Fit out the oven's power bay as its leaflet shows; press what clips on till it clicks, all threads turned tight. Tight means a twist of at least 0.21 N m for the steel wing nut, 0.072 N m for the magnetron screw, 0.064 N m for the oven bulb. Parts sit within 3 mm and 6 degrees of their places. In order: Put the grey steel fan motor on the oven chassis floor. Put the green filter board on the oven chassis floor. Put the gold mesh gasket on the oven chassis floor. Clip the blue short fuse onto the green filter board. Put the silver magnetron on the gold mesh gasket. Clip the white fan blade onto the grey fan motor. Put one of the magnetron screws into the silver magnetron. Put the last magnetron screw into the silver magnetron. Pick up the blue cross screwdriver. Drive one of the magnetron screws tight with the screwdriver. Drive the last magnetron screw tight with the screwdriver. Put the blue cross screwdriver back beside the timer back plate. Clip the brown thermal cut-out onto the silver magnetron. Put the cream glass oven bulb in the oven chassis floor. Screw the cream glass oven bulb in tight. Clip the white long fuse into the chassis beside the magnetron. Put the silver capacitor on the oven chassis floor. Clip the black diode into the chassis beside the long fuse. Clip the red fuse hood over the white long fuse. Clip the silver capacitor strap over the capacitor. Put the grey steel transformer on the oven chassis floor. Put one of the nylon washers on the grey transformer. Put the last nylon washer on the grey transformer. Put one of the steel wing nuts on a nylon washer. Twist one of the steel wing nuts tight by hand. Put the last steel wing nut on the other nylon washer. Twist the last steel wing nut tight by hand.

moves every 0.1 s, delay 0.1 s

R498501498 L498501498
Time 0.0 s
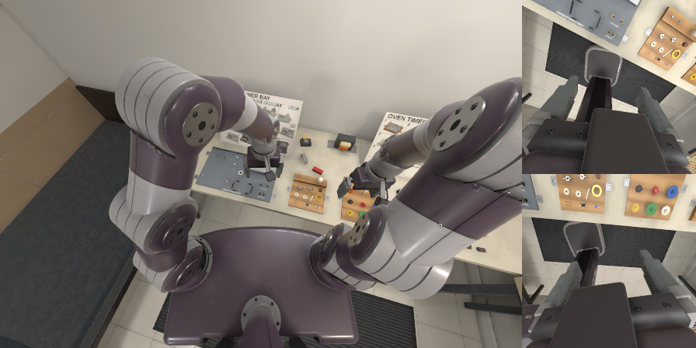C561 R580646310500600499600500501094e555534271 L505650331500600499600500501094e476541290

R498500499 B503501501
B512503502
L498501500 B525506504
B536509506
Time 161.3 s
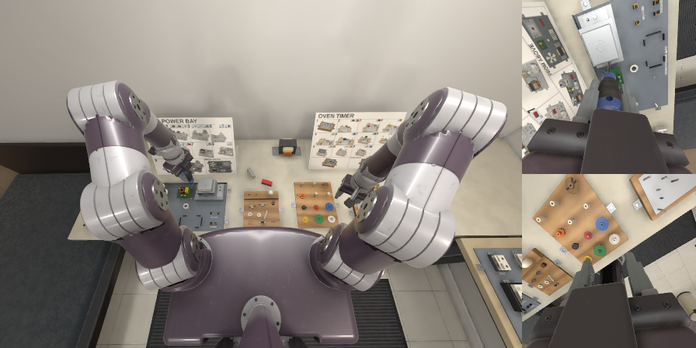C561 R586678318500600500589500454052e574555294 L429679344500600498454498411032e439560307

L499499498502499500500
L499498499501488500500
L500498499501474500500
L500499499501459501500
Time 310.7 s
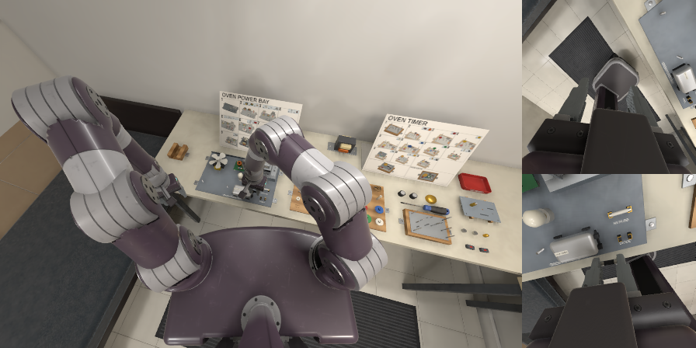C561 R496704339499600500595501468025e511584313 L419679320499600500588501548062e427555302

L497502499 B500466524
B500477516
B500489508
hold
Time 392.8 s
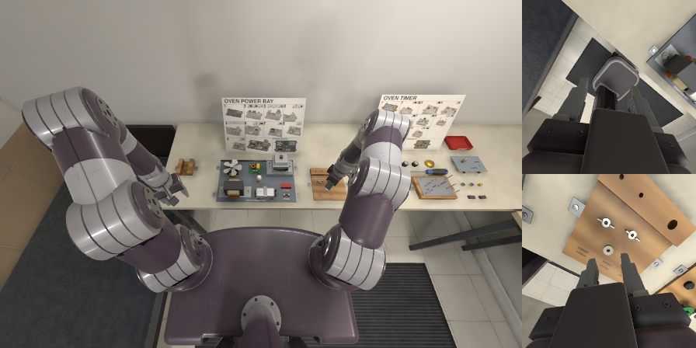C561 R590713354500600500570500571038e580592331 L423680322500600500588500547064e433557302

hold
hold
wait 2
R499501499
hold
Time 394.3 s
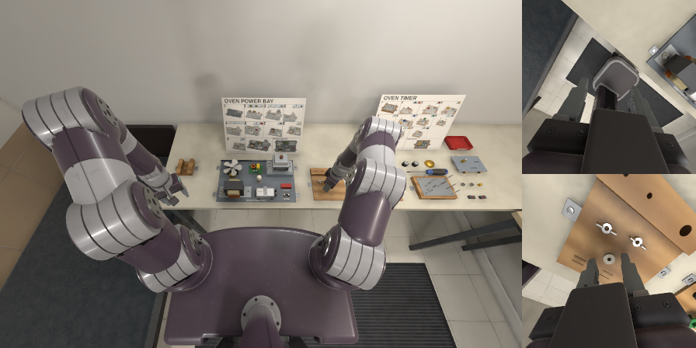C561 R589722354500600499571501571038e580600332 L423680322500600500588500547064e433557302

R500508499
hold
hold
R499501499500500500462
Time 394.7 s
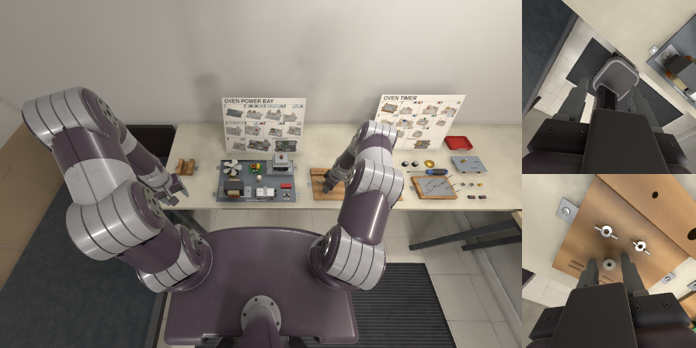C561 R589725354500600500571500571038e581604333 L423680322500600500588500547064e433557302

hold
hold
hold
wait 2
R500489499
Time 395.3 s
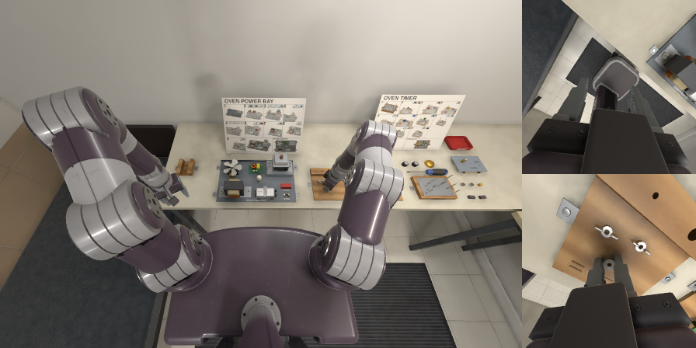C561 R589725354500600500571500571019e580604333 L423680322500600500588500547064e433557303

R499476499
R492466499
R482464499500499500500
R465473499500493500500e475469503 Le501498498
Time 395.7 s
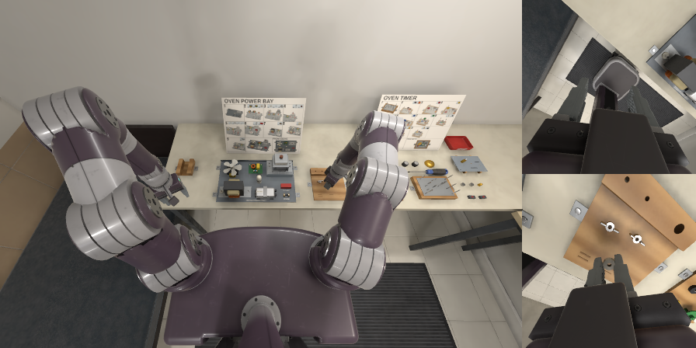C561 R587714354500600500571500571019e579595332 L423680322500600500588500547064e433557302

R451486498499487500500
R444495498500485500500
R443499498500486501500
R443500497500487501500
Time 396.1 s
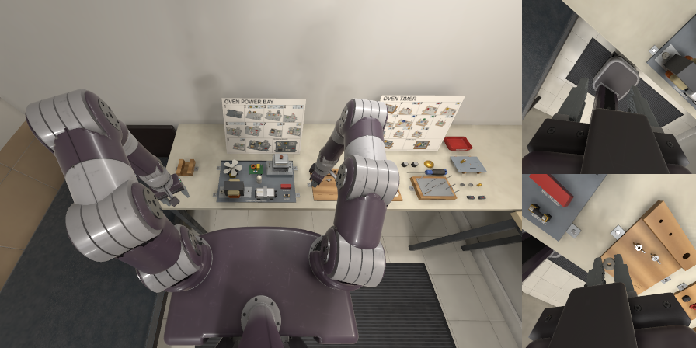C561 R566709353501600500557499582019e565586334 L423681322500600500588500547064e433558302

R443500497500487501500
R442501497500487501500
R442501497500487501500
R443501497500487501500
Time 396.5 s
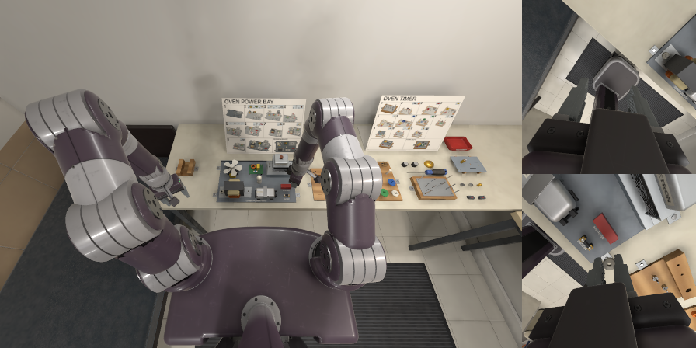C561 R542709353501600500540500592019e546586334 L423681322500600500588500547064e434558302

R443500498500487501500
R442500497500487501500
R443501497500487501500
R443501497500486501500
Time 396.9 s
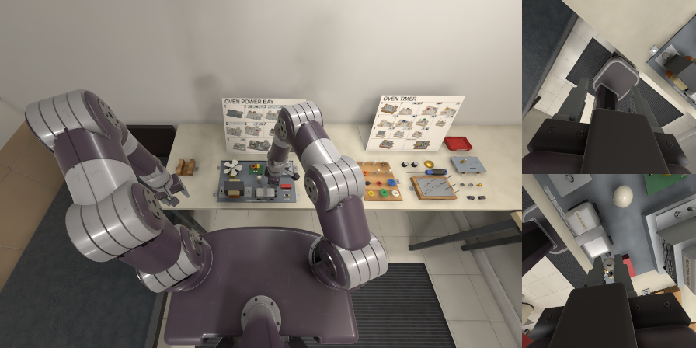C561 R518708352501600500522500598019e528586331 L423681322500600500588500547064e434558302

R444503497499486501500
R449508497500488501500
R458515497500491502500
R475520498
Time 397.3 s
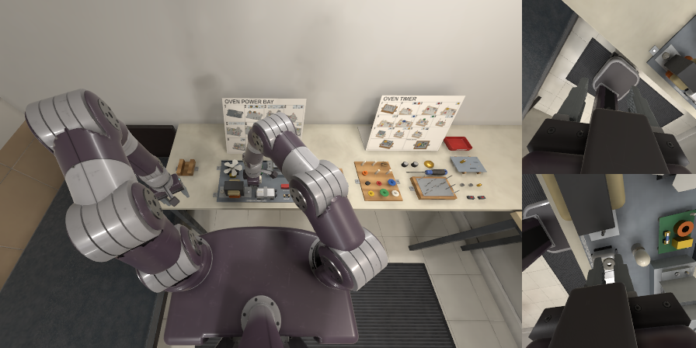C561 R496711351501600500503500600019e513591326 L423681322500600500588500547064e434558302

R492520499
R500513500
hold
hold
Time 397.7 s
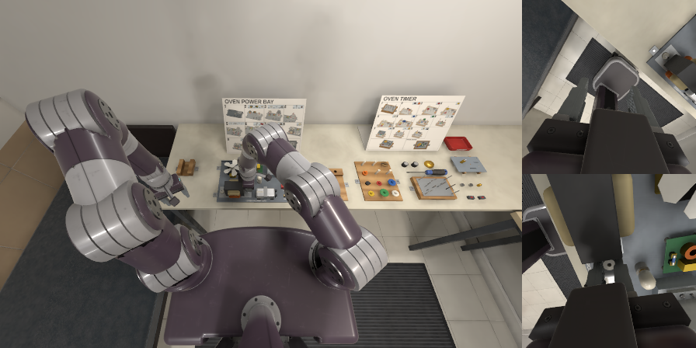C561 R491717351500600500501500600019e509599325 L423681322500600500588500547064e434558302

hold
hold
hold
R501501499
hold
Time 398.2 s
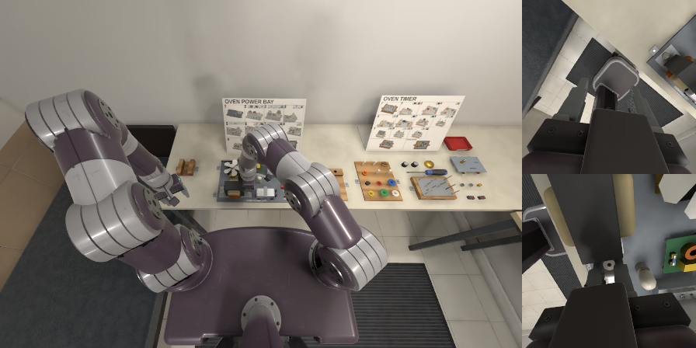C561 R491717351500600500501500600019e509599326 L423681322500600500588500547064e434558302

hold
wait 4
R501502499
R499503498
R498504498
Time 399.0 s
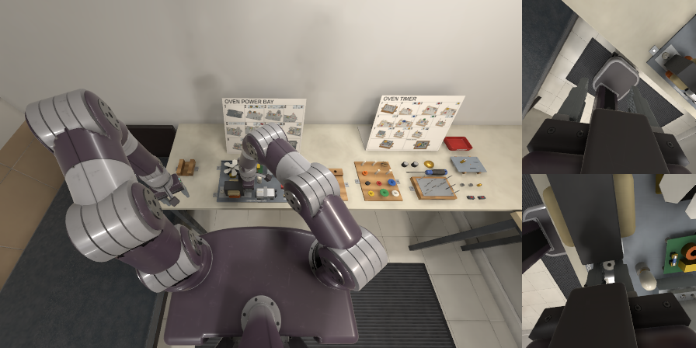C561 R491717351500600500501500600019e509599326 L423681322500600500588500547064e434558302

R498505498
R498505498
R498505498
R499506498
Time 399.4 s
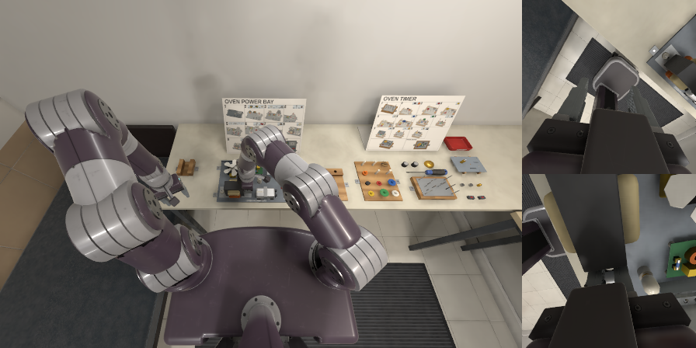C561 R490719351500600500501500600019e508601325 L423681322500600500588500547064e434558302

R500506499
R501506499
R501506499
R501506499
